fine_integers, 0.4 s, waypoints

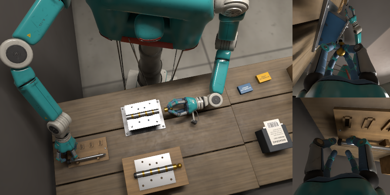R 605 -274 924, 50 1 -86, 35 91 21, 36, tips 0 -25 123, 25 0 123, 0 24 123, -25 0 123. L 319 143 936, 35 -94 -3, 90 32 28, 10, tips 0 11 121, 13 0 121, 0 -12 121, -11 0 121. Base. Camera 619 85 1943, -32 -6 -95, -17 99 0
60486,-27393,92410,5381,25681,1561,3571,0,-2467,12295,2459,0,12307,0,2445,12309,-2459,0,12325,31924,14255,93589,11236,12088,-7222,959,0,1124,12139,1283,0,12142,0,-1175,12144,-1103,0,12113,0,0,0

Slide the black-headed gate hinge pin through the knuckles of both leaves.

60541,-27361,92390,5381,25687,1555,3605,0,-2516,12297,2494,0,12318,0,2505,12300,-2519,0,12314,31531,13615,92971,10839,12051,-7430,0,0,-394,11227,-918,100,10832,0,1031,10730,1000,100,10804,5,1,3
